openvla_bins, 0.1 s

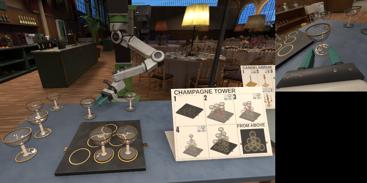R -263 79 908, -56 61 -57, -80 -22 56, 46. Base. Camera 487, -1 -92 -38

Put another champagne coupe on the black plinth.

124 132 124 128 128 128 126 128 128 128
